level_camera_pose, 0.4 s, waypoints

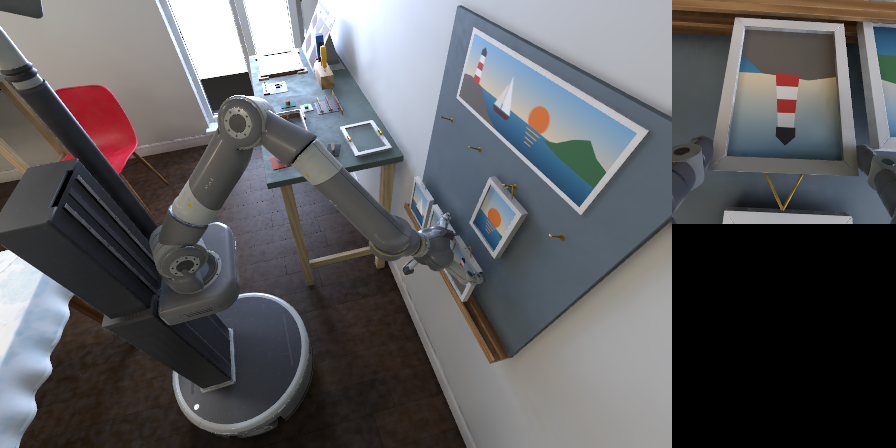R 305 711 478, 79 59 19, -24 0 97, 120, tips 0 -72 176, 30 124 157, 0 71 179, -30 124 157. Base. Camera 1631, -5 76 65, 100 6 0
R576678369579559519476500597120t500500500i500500500m500500500r500500500 B500500500

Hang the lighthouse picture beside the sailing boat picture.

R565664376578560519476500597105t500510501m500487502 B501500500
